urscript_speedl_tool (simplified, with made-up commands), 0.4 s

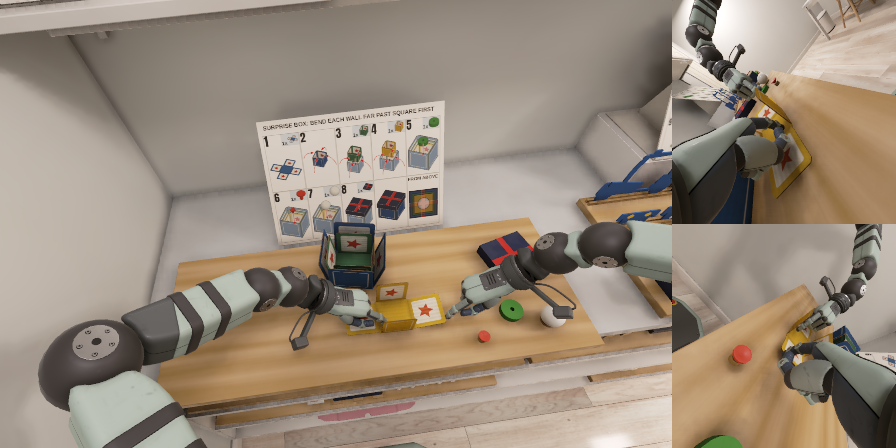R 243 673 290, -4 100 0, -99 -4 -9, 0, tips 28 65 80, 23 89 103, 5 33 53, -9 31 49. L 14 696 275, 15 99 1, -99 15 -9, 0, tips 28 -66 79, 24 -93 101, 4 -33 53, -8 -32 49. Base. Camera 715, -4 79 61, 100 5 0

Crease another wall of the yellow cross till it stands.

right: speedl(in_tool([0.001, 0.036, -0.033, -0.33, 0.00, 0.00]), a=5)
right: rq_move(255)
right: set_thumb([0.000, 0.000, 0.000])
right: set_index([0.000, 0.008, -0.004])
right: set_middle([0.000, 0.000, 0.000])
right: set_ring([0.000, 0.000, 0.000])
left: speedl(in_tool([0.000, -0.001, 0.000, 0.00, 0.00, 0.00]), a=5)
left: rq_move(255)
left: set_thumb([0.000, 0.000, 0.000])
left: set_index([0.000, 0.002, -0.001])
left: set_middle([0.000, 0.000, 0.000])
left: set_ring([0.000, 0.000, 0.000])
set_base([0.000, 0.000, 0.000])
